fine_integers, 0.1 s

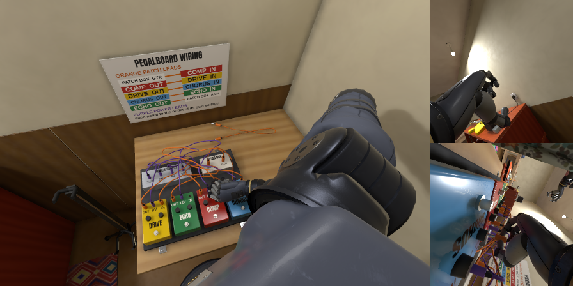R 329 -280 97, 92 -9 -38, 12 99 5, 2, tips 18 34 106, 19 57 108, 6 46 62, -11 43 56, -22 42 50. L 521 285 438, 86 0 -50, -50 0 -86, 33, tips 15 -13 110, 15 -80 110, 7 -43 74, -10 -40 66, -21 -39 60. Base. Head -46 52. Camera 103 -54 749, 43 -44 -79, -72 -69 0
32858,-28023,9695,1467,19543,-260,250,1845,3387,10630,1898,5710,10799,646,4563,6240,-1053,4306,5588,-2231,4181,5029,52109,28528,43809,-15847,15863,-9129,3341,1485,-1320,10969,1520,-8014,11037,659,-4307,7403,-993,-4026,6615,-2148,-3888,5965,0,0,0,-8039,9063

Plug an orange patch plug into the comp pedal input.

32980,-28377,9585,1456,19539,-272,0,1965,4312,10219,2039,4729,10243,648,4561,6249,-1064,4312,5596,-2186,4181,5027,52106,28533,43811,-15846,15860,-9132,3403,1504,-1335,10978,1466,-8072,11022,660,-4308,7413,-1002,-4020,6565,-2138,-3909,5978,0,0,4,-8046,9063
